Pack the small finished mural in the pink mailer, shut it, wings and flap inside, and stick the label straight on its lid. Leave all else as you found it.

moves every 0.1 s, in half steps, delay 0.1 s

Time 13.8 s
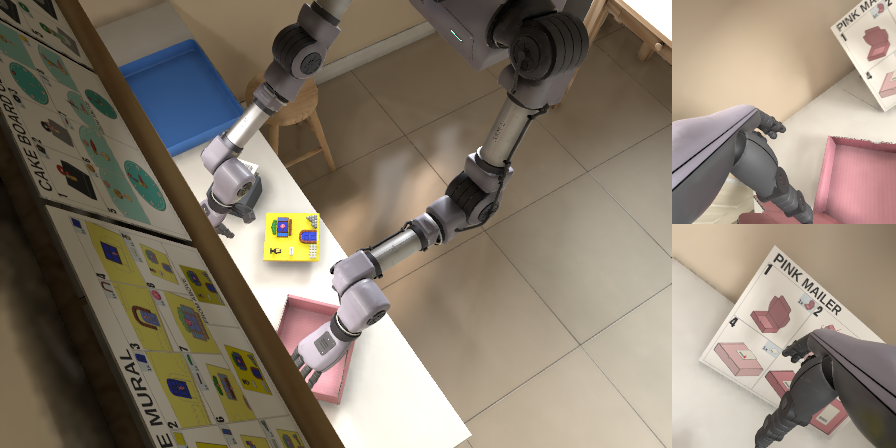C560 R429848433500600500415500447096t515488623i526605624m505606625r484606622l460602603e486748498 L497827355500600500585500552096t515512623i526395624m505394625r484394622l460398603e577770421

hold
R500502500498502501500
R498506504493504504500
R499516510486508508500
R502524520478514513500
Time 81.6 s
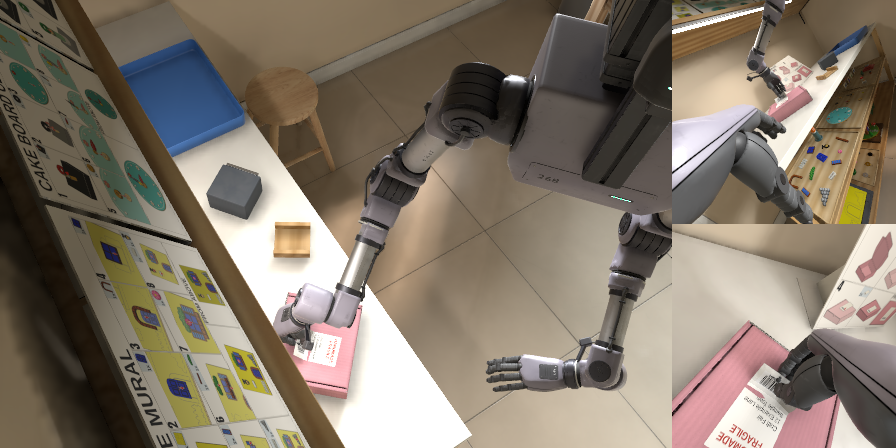C560 R487870379531595495407531518001t515540623i521556625m505556625r489550622l471552609e540781437 L613868359464593508592537487096t515512623i526396625m505394625r484394622l460398603e669782409

R519502496508500537500t500487501i502518500m500511500r499517500l497514500
R516502495507500535500t500491501i502517500m500507501l498509500
R516502495505500532500i501512499m500503500l499507500
R514502496504500530500i501507500
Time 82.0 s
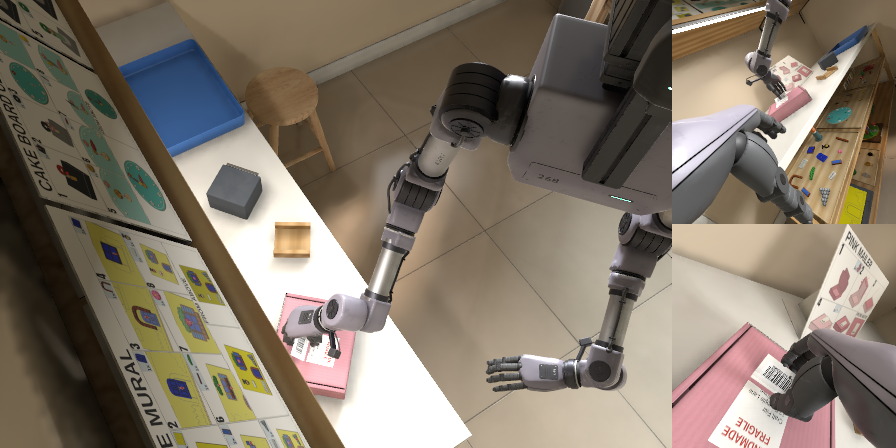C560 R490870378504600500402504519032t515525624i523574625m505570625r487568622l468568609e552783435 L613868359464593508592537487096t515512623i526396625m505394625r484394622l460398603e669782409

R514502496505500529500i500500501
R510504497503500517500i499492501
Ri499490501
Rm500499500
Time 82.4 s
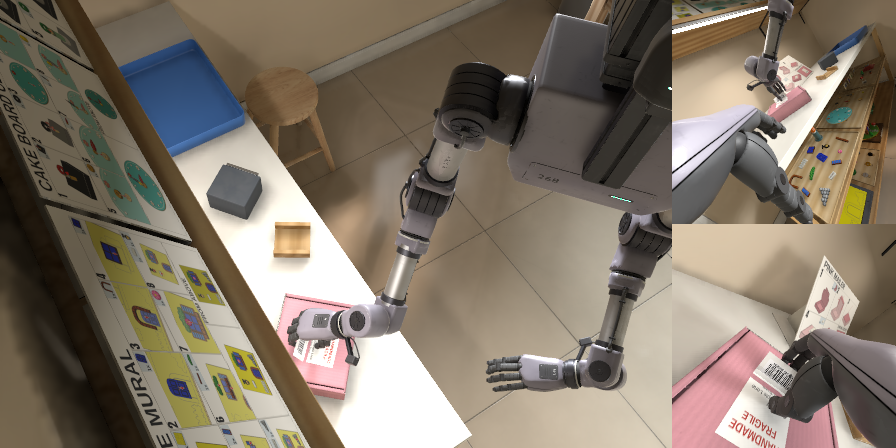C560 R492871378485599503403485518037t514523625i523578625m505572625r487570622l467571609e558784432 L614868359464593508592537487096t515512623i526396625m505394625r484394622l460398603e669782409

R501500502i499495500
Ri500496500
Ri500496500
hold
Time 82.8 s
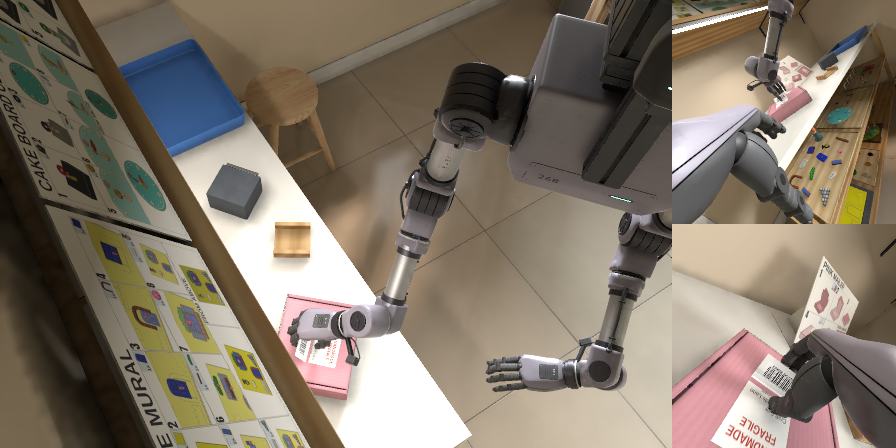C560 R492871378485599503403484518033t514523625i523571626m505571625r487570622l467571609e558784432 L613868359464593508592537487096t515512623i526396625m505394625r484394622l460398603e669782409

Ri500497499
hold
R500504500
R498508501
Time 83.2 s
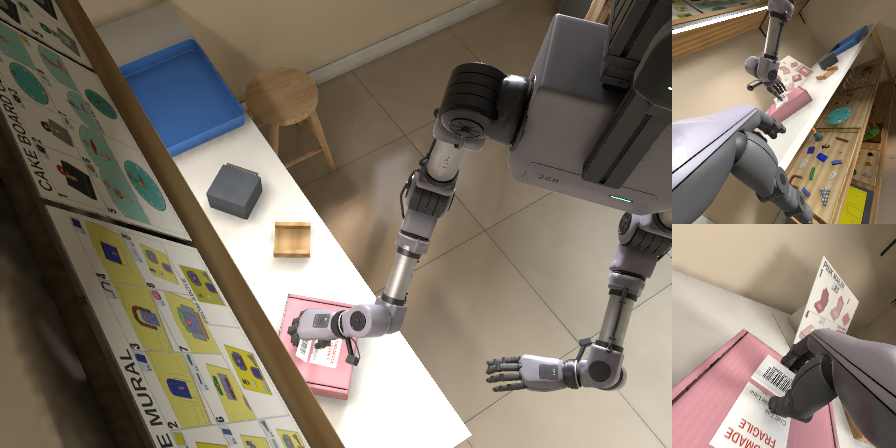C560 R492871378485599503403485518032t514523625i522569625m505571625r487570622l467571609e558784432 L613868359464593508592537487096t515512623i526396625m505394625r484394622l460398603e669782409

R498512501i500499500
R498514501t501500500i500501500
R498516501t501497500i500505500m500504500r500504500l499504500
R497516502t502492500i501510500m500507500r499507500l498507500
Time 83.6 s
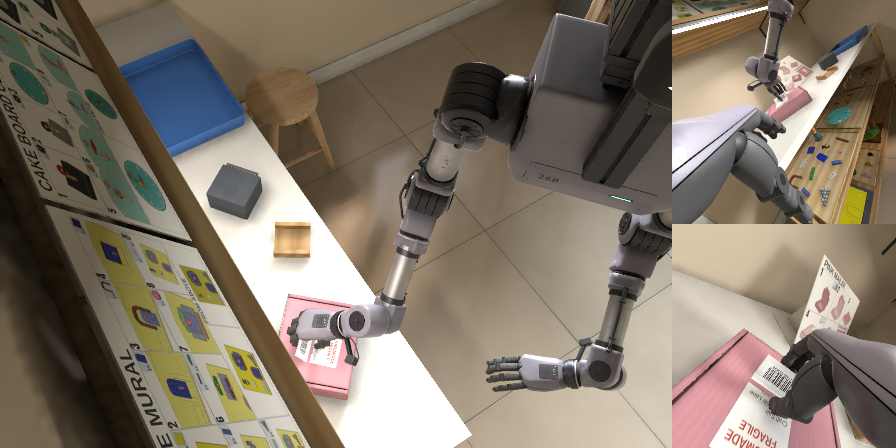C560 R491871378485599502403485518032t514523624i522569625m505571625r487570622l467571609e557784432 L613868359464593508592537487096t515512623i526396625m505394625r484394622l460398603e669782409

R492514502t502487500i501515500m500510500r499510500l498509500
R490514503501500502500t502481501i502520500m500510500r499511500l498510500
R493514504502500499500t503478500i501513500m500511500r499511500l498510500
R498514504t504475499i501508500m500511500r499511500l498508500
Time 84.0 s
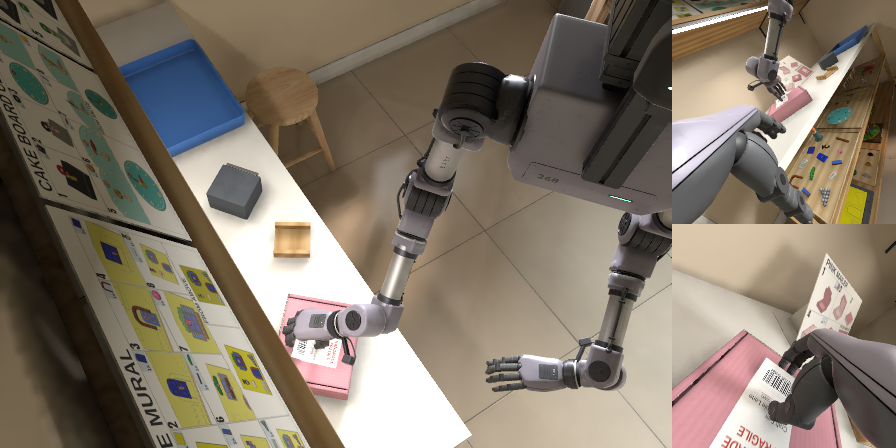C560 R490871378486599502403486518051t513516623i524584625m505581625r486581622l465581610e556784432 L613868359464593508592537487096t515512623i526396625m505394625r484394622l460398603e669782409

R500514504t505471498i501507500m500511500r499511500l499507498
R504516502t505470497i501507501m500509500r499509500l498507497
R508516502500502500500t506472496
R509518504t505477495i500501500
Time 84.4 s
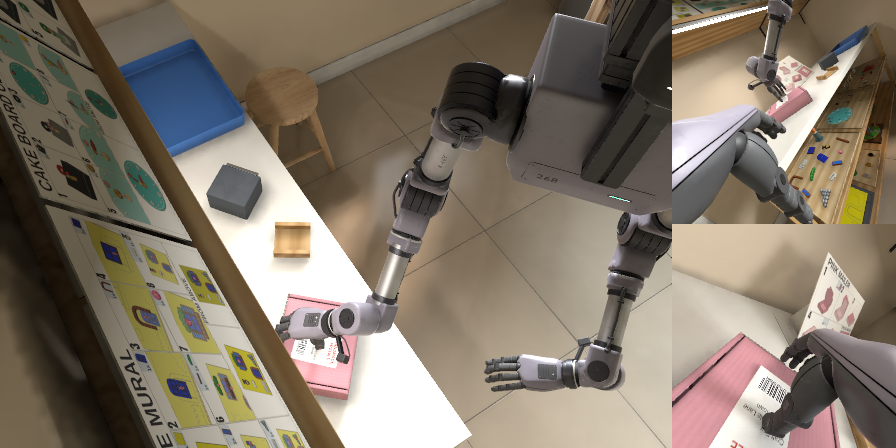C560 R487871378488599502402488518080t515500624i525595625m505594625r485595622l463589609e554784432 L613868359464593508592537487096t515512623i526396625m505394625r484394622l460398603e669782409

R503514505501500502500t503489496
R497508502501500502500t500499499
R498506501t499503501
R498504501501500502500t498507502
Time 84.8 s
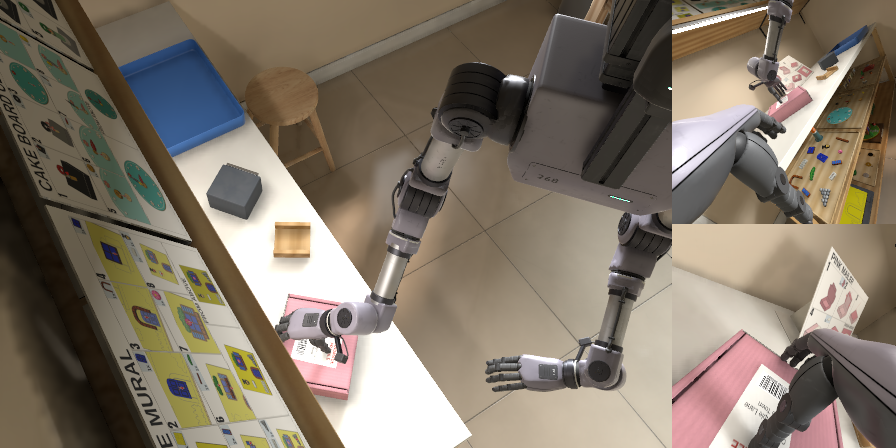C560 R487872378490599502402490518096t519479620i525596625m505597625r485597622l463592608e553784432 L613868359464593508592537488096t515512623i526396625m505394625r484394622l460398603e669782409

R496504505t498510503
R494504506501500502500t498513503
R491504505t498517503
R490506506501500502500t498518503
